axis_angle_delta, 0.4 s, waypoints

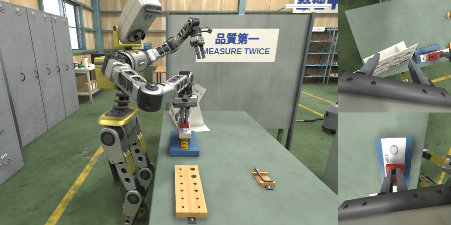R 360 -136 156, 0 1 -100, -94 -35 0, 10. L 415 254 439, 28 -9 -96, -29 -96 1, 74. Base. Camera 463 -1130 509, -17 94 -30, 98 18 0

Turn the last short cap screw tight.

right position: 0.0 0.0 0.0; rotation: -0.86 0.52 -0.05 0.5; gripper: 2.5
base: 0.0 0.0 0.0
